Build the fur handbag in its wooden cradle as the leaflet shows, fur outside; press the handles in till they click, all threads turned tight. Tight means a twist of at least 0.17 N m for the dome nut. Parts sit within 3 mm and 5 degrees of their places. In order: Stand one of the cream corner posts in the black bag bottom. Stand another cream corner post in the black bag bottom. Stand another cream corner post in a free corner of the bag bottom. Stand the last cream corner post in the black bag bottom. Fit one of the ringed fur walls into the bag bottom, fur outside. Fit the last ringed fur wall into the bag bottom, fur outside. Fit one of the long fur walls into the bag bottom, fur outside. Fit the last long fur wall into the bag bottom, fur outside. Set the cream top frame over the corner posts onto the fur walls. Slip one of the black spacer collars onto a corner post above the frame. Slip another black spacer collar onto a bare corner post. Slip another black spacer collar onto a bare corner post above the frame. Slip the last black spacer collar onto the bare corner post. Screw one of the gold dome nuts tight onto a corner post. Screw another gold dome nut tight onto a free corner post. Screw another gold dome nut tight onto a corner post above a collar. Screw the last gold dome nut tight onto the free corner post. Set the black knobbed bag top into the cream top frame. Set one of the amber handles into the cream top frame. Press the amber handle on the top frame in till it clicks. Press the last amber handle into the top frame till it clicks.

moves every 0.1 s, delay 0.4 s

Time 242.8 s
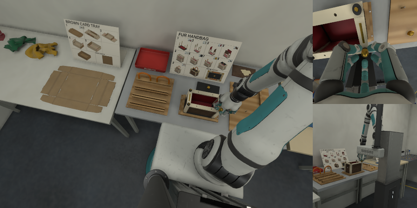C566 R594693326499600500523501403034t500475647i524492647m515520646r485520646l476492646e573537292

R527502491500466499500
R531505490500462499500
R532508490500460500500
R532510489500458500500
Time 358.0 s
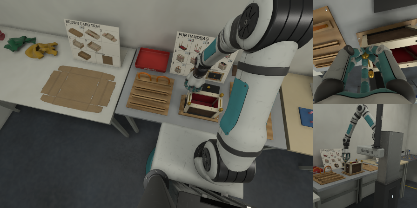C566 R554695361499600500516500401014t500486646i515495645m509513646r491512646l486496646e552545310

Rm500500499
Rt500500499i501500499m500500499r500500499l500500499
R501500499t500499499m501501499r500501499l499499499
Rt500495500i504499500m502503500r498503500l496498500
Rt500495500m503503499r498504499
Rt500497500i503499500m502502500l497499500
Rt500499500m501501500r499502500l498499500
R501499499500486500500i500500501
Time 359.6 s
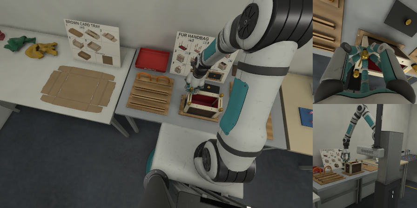C566 R554695361500600499573500432028t500478647i521493647m513518646r487518647l479493646e552545310

R501499499500449500500
R501499499500448500500
R501499498500448500500
R501499498500448500500
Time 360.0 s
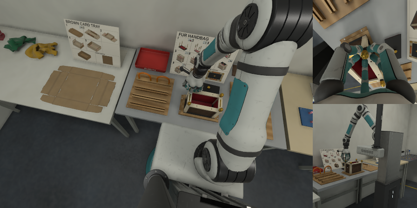C566 R554695361500600499600500505028t500478647i521493647m513518646r487518647l479493646e552545310

R500500499500448501500
R500500499500448501500
R501499499500448500500
R501499499500448500500
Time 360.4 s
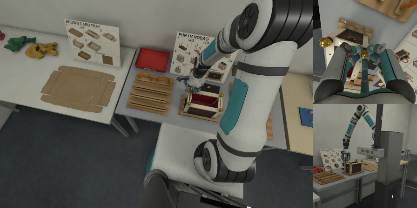C566 R554695361501600499568500574028t500478647i521493647m513518646r487518647l479493646e552545310

R501499499500449500500
R501499499500449500500
R501499498500448500500
R500499498500448500500
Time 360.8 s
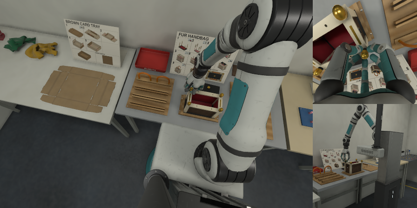C566 R554695361500600500495500600028t500478647i521493647m513518646r487518647l479493646e552545310

R500499499500448500500
R501499499500448500500
R501499499500448501500
R501499499500448501500
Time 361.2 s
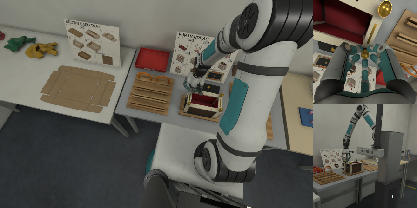C566 R554695361500600500426500567028t500478647i521493647m513518646r487518647l479493646e552545310

R501499499501449500500
R501499498501449500500
R500499498500458500500
R501499499500478500500
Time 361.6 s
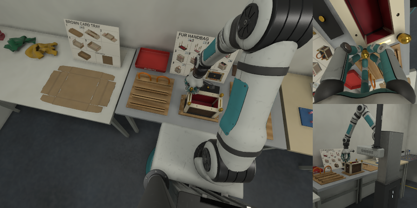C566 R554695361500600500400500495028t500478647i521493647m513518646r487518647l479493646e552545310

hold
hold
Rt500504500i497501500m498498500r502497500l503501500
Rt500505500i495501500m497497500r503496500l505501500
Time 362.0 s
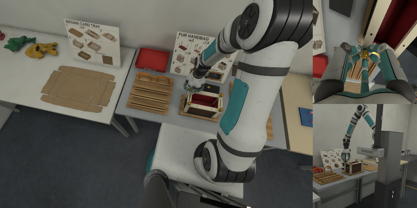C566 R554695361500600500429500430028t500478647i521493647m513518646r487518647l479493646e552544310

Rt500506500i495502500r503496500
Rt500506500i495502500m497497500r503496500l505501500
Rt500506500i499500500m497496500r503496500l505502500
Rt500502499i498501499m500499500r501498499l501501499
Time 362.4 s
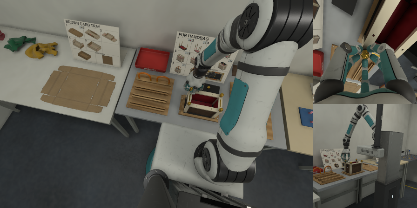C566 R554695361500600500432500426027t500479647i520493647m513517646r487518647l480494647e552544310

Rt500507495i488504493m494491494r506491494l510503494
Rt500514490i478507486m488483487r512483487l519506487
Rt500515491r512483487l520506487
Rt500513493i481506489m489486490r511485489l518506489
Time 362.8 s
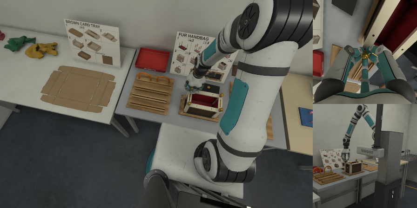C566 R554695361500600500432500426018t500485648i517495648m510515647r490514648l484495648e552544310

R500499498500510500500
R500499498500530500500
R500499499500546500500t500514492i480506487m488485488r512484488l518506488
R500499499500552500500t500516490i478507485m487483486r513482486l521507486
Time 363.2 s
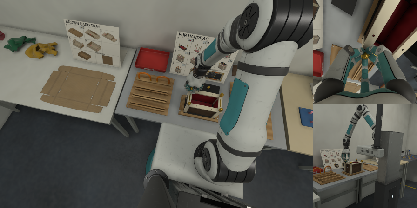C566 R554695361500600500432500426015t500486646i515495646m510513646r490513646l485495646e552545310

R500499499500552500500t500518488i474508482m485481483r515480483l524508483
R500499499500552500500
R500499499501552500500m484481484
R500499499501552500500t500518489
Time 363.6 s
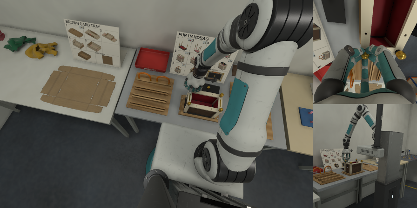C566 R554696361500600500405500467015t500486646i515495646m510513646r491513646l485495646e552545310

R500499499500552500500
R500499500500553500500
R500499500500553500500
R500499500501552500500
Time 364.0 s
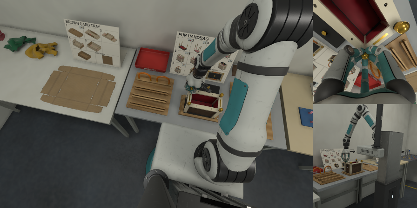C566 R554696361501600500410500543015t500486646i515495646m510513645r491513646l486495646e552545310

R500499500501552500500
R500499500501552501500
R501499500500552501500
R501499500500552500500
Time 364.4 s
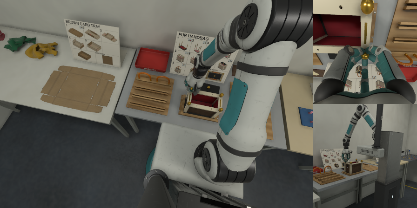C566 R554696361501600499468501595014t500486646i515495646m510513645r491513646l486495646e552545310

R501499500501552500500
R501499500501552500500
R501499500500553500500
R501499500500553500500
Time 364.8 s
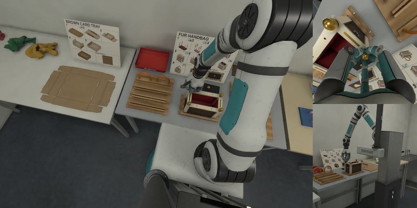C566 R554696361500600499544501590015t500486646i515495646m510513645r491513646l486495646e552545310

R501499500500552500500
R501499500500552500500m484482484
R501499500501552499500
R501499499501552499500
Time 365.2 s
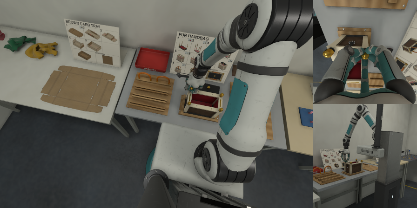C566 R554696361500600499595500532015t500486646i515495646m510513645r491513646l486495646e552545310

R501499499500552500500
R502499499500551500500
R501499499500551500500
R501499499500547500500
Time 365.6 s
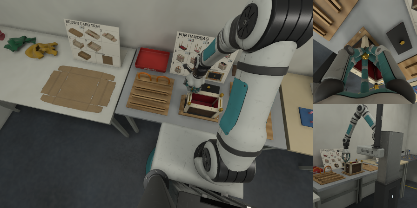C566 R554696361500600500590500456015t500486646i515495646m510513645r491513646l486495646e552545310

R501499498500528500500
R501499498500509500500
hold
hold
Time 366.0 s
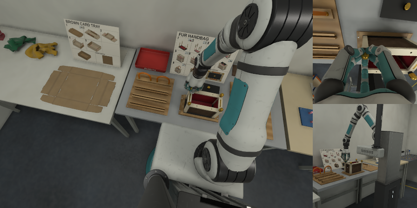C566 R554696361500600500533500406015t500486646i515495646m510513645r491513646l486495646e552545310

hold
Rt500517489i476508483m485483485r515481484l523508484
Rt500508495i488504493m492491494r508490493l512504493
Rt500499500i499500500m500499500r500499500l501500500
Ri501500500m500501500r500501500l499500500
Rm500501500r500501500
Rt500500499i500500499m500501499r500501499l500500499
Rt500499499i501500499m501501499r499501499l499500499
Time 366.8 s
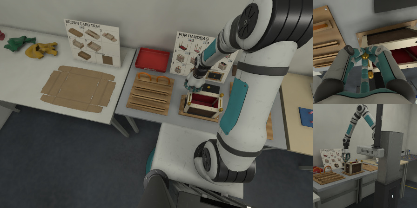C566 R554696361500600500518500402016t500485646i515495646m510513646r490513646l485495646e552545310

Rt500496499i504499499m502503499r498503499l496499499
Rm502503500r498503500
Rt500497500i503499500r499502500
Rt500498501r499501501l499500501
R500499499501487500500m500500501
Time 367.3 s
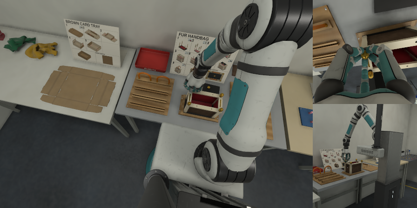C566 R554696361500600500518500402020t500483646i517494646m511515645r489515646l483494646e552545310

R500498499501465500500i500500501m500500501l500500501
R500498498500452500500
R500498498500449500500
R501498498500448500500
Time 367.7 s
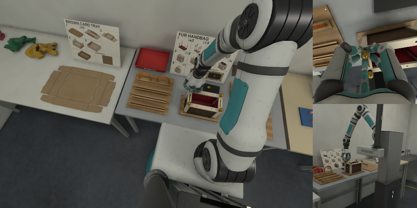C566 R554696361500600500520500402027t500479646i521493646m513517645r487517646l480493646e552545310

R501499498500448500500
R501499499500448500500l499500500
R501499499500448500500
R501499499500448501500
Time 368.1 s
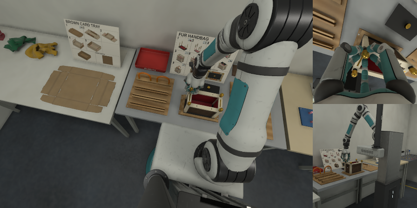C566 R553695361500600500579500439027t500478646i521493647m513518646r487517646l480493646e552544310

R500499498500448501500
R501499499500448500500
R501499499500448500500
R500499499500448500500
